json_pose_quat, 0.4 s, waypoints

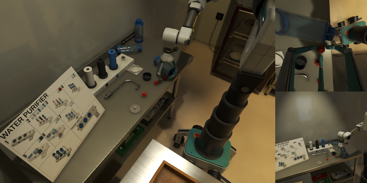R 399 -103 26, 0 0 -100, -65 76 0, 40, tips 0 -27 199, 23 13 200, -23 13 199. Base. Camera 208 786 884, 26 -62 -74, -92 -39 0
{"arm": {"position": [0.399, -0.103, 0.026], "rotation": [0.001, 0.343, -0.939, 0.000], "gripper": 0.040, "thumb": [0.000, -0.027, 0.199], "index": [0.023, 0.013, 0.200], "middle": [-0.023, 0.013, 0.199]}, "base": [0.000, 0.000, 0.000]}

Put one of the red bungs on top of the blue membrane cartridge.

{"arm": {"position": [0.399, -0.103, 0.024], "rotation": [0.000, 0.343, -0.939, 0.000], "gripper": 0.032, "thumb": [0.000, -0.025, 0.200], "index": [0.022, 0.013, 0.200], "middle": [-0.022, 0.013, 0.200]}}
